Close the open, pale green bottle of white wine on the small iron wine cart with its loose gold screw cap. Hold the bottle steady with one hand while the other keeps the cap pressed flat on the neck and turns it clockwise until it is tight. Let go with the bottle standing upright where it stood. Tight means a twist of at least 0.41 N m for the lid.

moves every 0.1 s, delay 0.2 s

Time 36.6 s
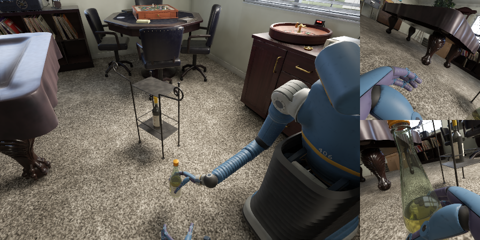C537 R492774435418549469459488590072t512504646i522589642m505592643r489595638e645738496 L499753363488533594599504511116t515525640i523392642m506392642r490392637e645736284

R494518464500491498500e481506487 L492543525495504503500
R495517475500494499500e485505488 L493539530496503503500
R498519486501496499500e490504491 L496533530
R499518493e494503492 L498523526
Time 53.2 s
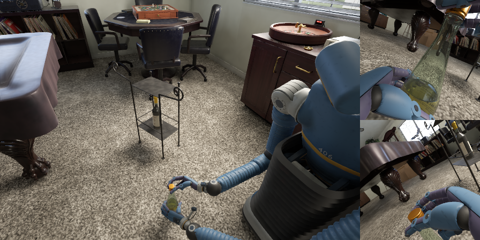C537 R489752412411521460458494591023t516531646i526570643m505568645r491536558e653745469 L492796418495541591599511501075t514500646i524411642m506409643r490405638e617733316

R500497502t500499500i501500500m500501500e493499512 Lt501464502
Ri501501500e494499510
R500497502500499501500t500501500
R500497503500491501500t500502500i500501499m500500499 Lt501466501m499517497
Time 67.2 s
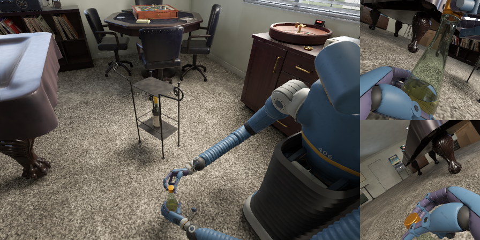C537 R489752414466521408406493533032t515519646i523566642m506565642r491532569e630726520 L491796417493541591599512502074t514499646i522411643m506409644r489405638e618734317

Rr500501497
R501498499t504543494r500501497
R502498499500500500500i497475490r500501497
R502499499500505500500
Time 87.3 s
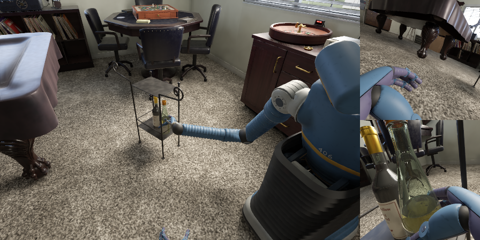C537 R467748563425551542543489590092t513489642i522595642m506598643r489599638e619734507 L495781370494541591599511502116t515524640i523393642m506393642r490392637e627726276

Rt501500500i501499500r501500500
hold
Ri500499500
R502497499
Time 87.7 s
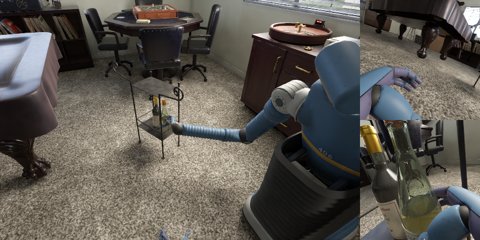C537 R467749563425551542543489590113t515478640i523606642m506605642r490606638e619734507 L495781370494541591599511502116t515524640i523393642m506393642r490392637e627726276

R511494494
R520492489501500500500
R525490486e523503497
R526490485e524502498
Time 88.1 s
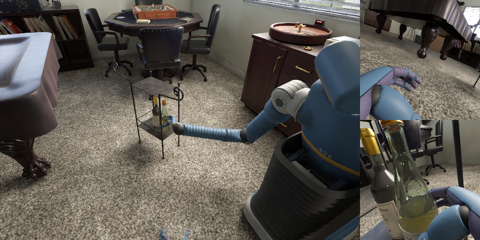C537 R470748562425551542543489590112t515479641i523605642m506605642r490605638e620734506 L495781370494541591599511502116t515524640i523393642m506393642r490392637e627726276

R528489484e525503496
R529487482499500500500e527503493
R533483479e529502493
R535480476e531501492
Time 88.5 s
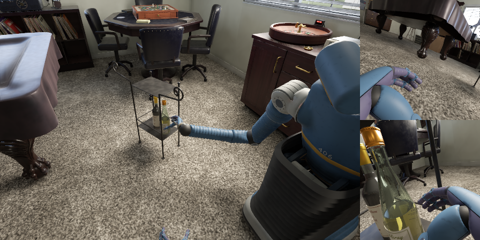C537 R482744555425551542542488590112t515479641i523605642m506605642r490605638e631735505 L495781370494541591599511502116t515524640i523393642m506393642r490392637e627726276

R536480476e531501491
R533480477e528501491
R527484482e523500493
R520488487e516500495
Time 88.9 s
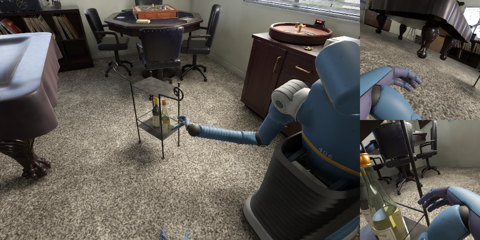C537 R496737545425552542542489590112t515479641i523605642m506605642r490605638e645736501 L495781370494541591599511502116t515524640i523393642m506393642r490392637e627726276

R510492493e508500497
Re502500499
hold
R501498500
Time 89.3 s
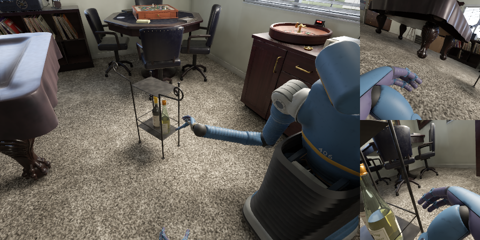C537 R503733540425552542542489590112t515479641i523605642m506605642r490605638e652736499 L495781370494541591599511502116t515524640i523393642m506393642r490392637e627726276

hold
hold
R500498499
L500498500
hold
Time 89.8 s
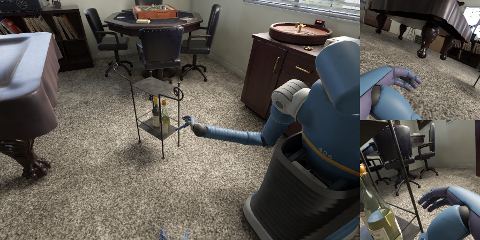C537 R503733540425552542542489590112t515479641i523605642m506605642r490605638e652735499 L495781370494541591599511502116t515524640i523393642m506393642r490392637e627726276

hold
hold
hold
hold
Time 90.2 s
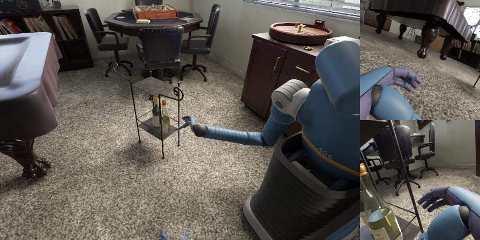C537 R503733540425551542542489590112t515479641i523605642m506605642r490605638e652736499 L495781370494541591599511502116t515524640i523393642m506393642r490392638e627726276

hold
hold
hold
hold
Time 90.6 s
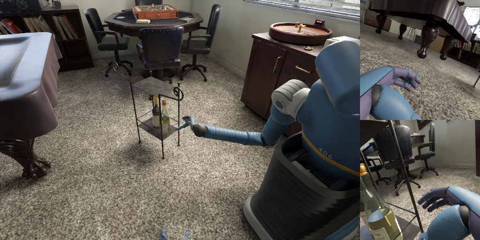C537 R503733540425551542542489590112t515479641i523605642m506605642r490605638e652736499 L495781370494541591599511502116t515524640i523393642m506393642r490392637e627726276

done
